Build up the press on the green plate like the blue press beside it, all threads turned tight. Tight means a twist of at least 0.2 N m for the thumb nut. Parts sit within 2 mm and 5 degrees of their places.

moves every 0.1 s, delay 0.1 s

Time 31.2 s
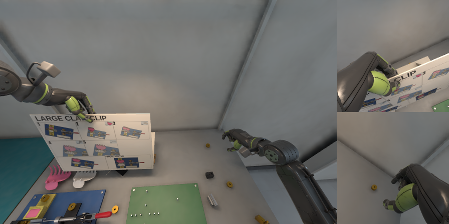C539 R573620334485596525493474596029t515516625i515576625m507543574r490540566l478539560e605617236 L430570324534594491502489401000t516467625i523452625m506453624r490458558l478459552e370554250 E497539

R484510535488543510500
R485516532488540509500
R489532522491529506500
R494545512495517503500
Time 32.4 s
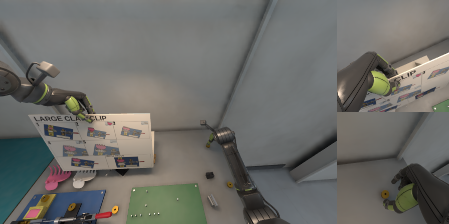C539 R565641352482597516566500575029t515516625i515576625m507543574r490540566l478539560e577628259 L430570324534593491502489401000t516467625i523452625m506453624r490458558l478459552e370554249 E497539

R502507501t500501500i500499500
R502517503t500506499i500495499r500500499l500500499
R501525503t500504500i500496500l501500500
R502528501t500504499i500497500e501503491
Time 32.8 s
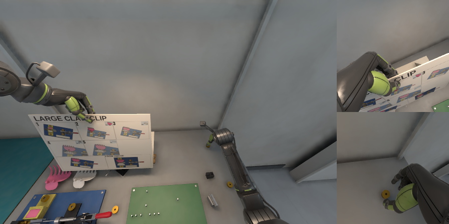C539 R565643353482597516566500575028t515517625i515576625m507543574r490540566l478539560e577628258 L430570324534593491502489401000t516467625i523452625m506453624r490458558l478459552e370554249 E497539

R502523500t500499500i500501501e502502492
R502515499501501500500t500504499i500496499
R500506499t500500501i499500500
R500502499i500501500
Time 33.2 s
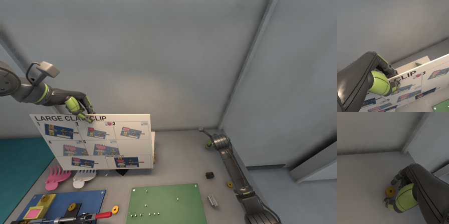C539 R565655354482597516567500575022t515521624i515573625m507543574r490540566l479539559e577629255 L430570324534593491502489401000t516467625i523452625m506453624r490458558l478459552e370554249 E497539

Ri500502501
R501501499t500498500
hold
R501500499
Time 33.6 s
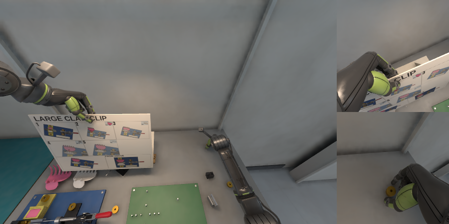C539 R565655354482597517567500574021t515522625i515573626m507543574r490540566l479539559e576629255 L430570324534593491502489401000t516467625i523452625m506453624r490458558l478459552e370554250 E497539

R501499499t500498500
hold
Ri500500499
Rt500501500
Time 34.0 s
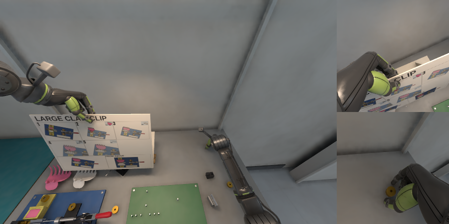C539 R565655354482597516567500574023t515520624i515573626m507543574r490540566l479539559e576629255 L430570324534593490502489401000t516467625i523452625m506453624r490458558l478459552e370554249 E497539

Rt500501500
R501498499t500505500i500497500
Rt500505500
Rt500505500
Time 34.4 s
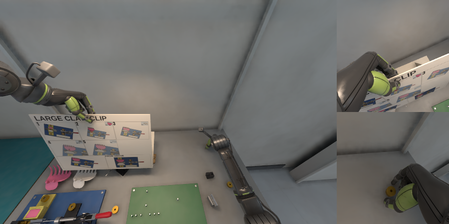C539 R565655354482597516567500574021t515521624i515572625m507543574r490540566l479539559e576629255 L430570324534593491502489401000t516467625i523452625m506453624r490458558l478459552e370554249 E497539

Rt500504500i500496500
Rt500504500
Rt500504500i500497500 Lt502494498m500502499
Rt500505500i500497500
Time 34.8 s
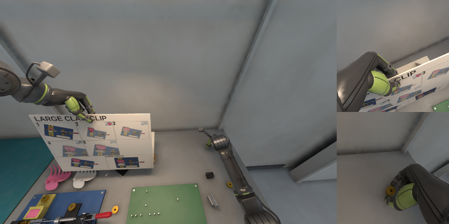C539 R565654354482597516567500574014t515527624i515568625m507543574r490540566l479539559e576629255 L430570324534593491502489401000t516467625i523452625m506453624r490458558l478459552e370554249 E497539

Rt500505500i500496500
Rt500502499i500499500
Rt501505498i501495499m500500499r500501499l500500499
Rt501509497i501490497m500500497r500500497l500500497
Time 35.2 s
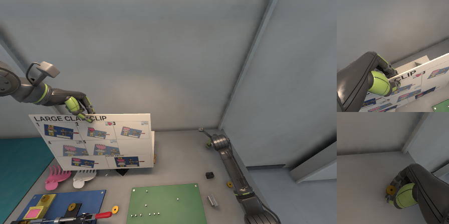C539 R565654354482597516567500574011t515530625i515567626m507543574r490540566l479539559e576629255 L430570324534593491502489401000t516467624i523452625m506452624r490458558l478459552e370554249 E497539

Rt501510497i501489497
R500498499t500510497i501489497m500500497r500500497l501500497
R500490499m500500497r500500497l501501498
R502480497500499500500m500500497r500500497l501501498
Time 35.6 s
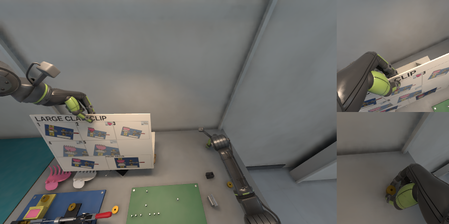C539 R565654354482597516567500574009t515530624i515566625m507543571r490540563l479539557e576629255 L430570324534593491502489401000t516467624i523452625m506452624r490458558l478459552e370554249 E497539

R508468487501497498500m500500497r500500497l500500498
R515462475502495496500
R523470460503492494500m500500497r500501497l500500498
R529483449503489493500e540494450
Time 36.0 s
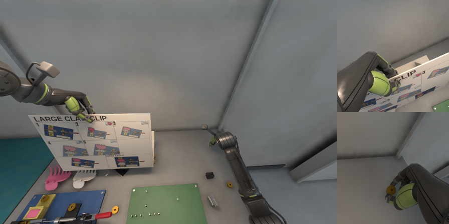C539 R569642348485597517564496577009t515531624i515566625m507544567r491540559l479540554e581628253 L430570324534593490502489401000t516467624i523452625m506452624r490458558l478459552e370554249 E497539

R532492444502487495500m500500497l500501498
R533497445500487497500 Lt500494499m500503499
R533503446498487501500m500501498r499501499l500501499
R532509447496486504500
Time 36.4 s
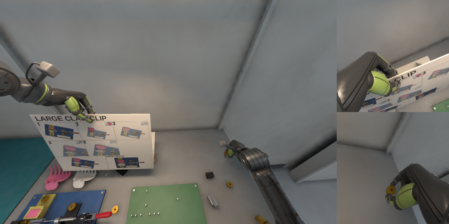C539 R581638326490598518549489587009t515531624i515566625m507544564r491541557l479540552e597623229 L430570324534593491502489401000t516467624i523452625m506452625r490458558l478459552e370554249 E497539

R531513449495487506500
R529515453495488507500r500502499l500501499
R519516470497493505500
R508516488499497502500
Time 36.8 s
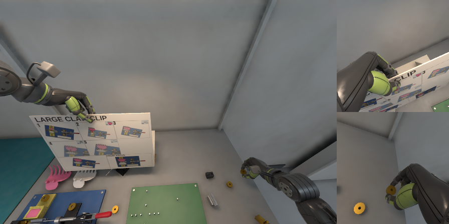C539 R594644305479597509531498595010t515531624i515566625m507545563r490542556l478541551e607608202 L430570324534593491502489401000t516467625i523452625m506453625r490458558l478459552e370554250 E497539

R502512497
R500506499
hold
hold
